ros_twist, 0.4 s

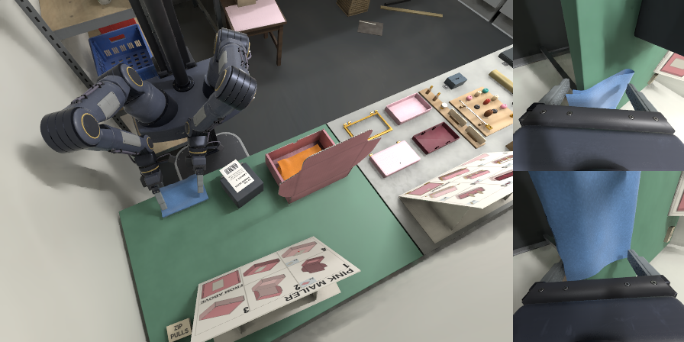R 372 -248 820, 65 -7 -76, 76 0 65, 108. L 369 -104 821, 61 -35 -71, 75 -1 66, 108. Base. Camera 855 -50 1754, -42 17 -89, 42 91 -3

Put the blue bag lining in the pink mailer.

right_twist: {linear: {x: 0.002, y: -0.001, z: 0.057}, angular: {x: 0.00, y: -0.01, z: 0.00}}
right_gripper: {position: 0.108}
left_twist: {linear: {x: 0.000, y: -0.001, z: 0.052}, angular: {x: 0.00, y: 0.00, z: 0.00}}
left_gripper: {position: 0.108}
cmd_vel: {linear: {x: 0.000, y: 0.000}, angular: {z: 0.000}}
